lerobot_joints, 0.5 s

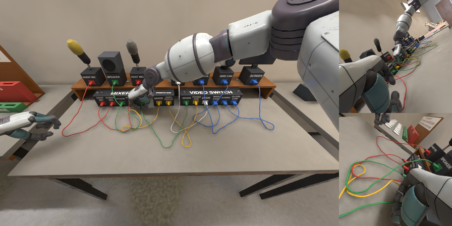R joints 140 13 -124 90 116 -24 -21, 747 174 24, 10 -2 -99, 17 99 0, 0, tips 24 43 134, 28 64 135, 9 54 86. L joints 110 103 -96 107 164 -44 -95, 547 511 69, 32 -39 -86, -53 68 -51, 9, tips 24 -38 133, 26 -79 135, 8 -54 93. Torso joints 330. Base. Head 0 45. Camera 242 0 483, 71 0 -70, 0 -100 0
{"right_j1.pos": 140.4, "right_j2.pos": 12.7, "right_j3.pos": -124.3, "right_j4.pos": 90.2, "right_j5.pos": 116.2, "right_j6.pos": -24.0, "right_j7.pos": -20.7, "right_grip.pos": 0, "right_thumb_x.pos": 24.1, "right_thumb_y.pos": 43.0, "right_thumb_z.pos": 133.9, "right_index_x.pos": 28.1, "right_index_y.pos": 64.0, "right_index_z.pos": 135.3, "right_middle_x.pos": 8.7, "right_middle_y.pos": 54.1, "right_middle_z.pos": 86.2, "left_j1.pos": 110.1, "left_j2.pos": 103.2, "left_j3.pos": -96.0, "left_j4.pos": 107.3, "left_j5.pos": 164.3, "left_j6.pos": -43.9, "left_j7.pos": -95.1, "left_grip.pos": 7, "left_thumb_x.pos": 24.0, "left_thumb_y.pos": -37.7, "left_thumb_z.pos": 133.4, "left_index_x.pos": 26.1, "left_index_y.pos": -79.2, "left_index_z.pos": 135.0, "left_middle_x.pos": 8.4, "left_middle_y.pos": -54.3, "left_middle_z.pos": 92.7, "t1.pos": 329.9, "forward.pos": 0.0, "left.pos": 0.0, "turn_left.pos": 0.0, "pan.pos": 0.0, "tilt.pos": 45.0}

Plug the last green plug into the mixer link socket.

{"right_j1.pos": 141.1, "right_j2.pos": 13.0, "right_j3.pos": -124.5, "right_j4.pos": 90.7, "right_j5.pos": 115.5, "right_j6.pos": -23.4, "right_j7.pos": -19.3, "right_grip.pos": 0, "right_thumb_x.pos": 24.3, "right_thumb_y.pos": 50.6, "right_thumb_z.pos": 131.9, "right_index_x.pos": 28.1, "right_index_y.pos": 62.5, "right_index_z.pos": 133.5, "right_middle_x.pos": 8.7, "right_middle_y.pos": 54.2, "right_middle_z.pos": 86.9, "left_j1.pos": 110.1, "left_j2.pos": 103.0, "left_j3.pos": -96.1, "left_j4.pos": 107.1, "left_j5.pos": 164.2, "left_j6.pos": -43.9, "left_j7.pos": -95.1, "left_grip.pos": 8, "left_thumb_x.pos": 24.3, "left_thumb_y.pos": -38.0, "left_thumb_z.pos": 133.8, "left_index_x.pos": 26.3, "left_index_y.pos": -79.7, "left_index_z.pos": 135.2, "left_middle_x.pos": 8.1, "left_middle_y.pos": -53.6, "left_middle_z.pos": 92.3, "t1.pos": 330.1, "forward.pos": 0.4, "left.pos": 0.0, "turn_left.pos": 0.0, "pan.pos": 0.0, "tilt.pos": 45.0}
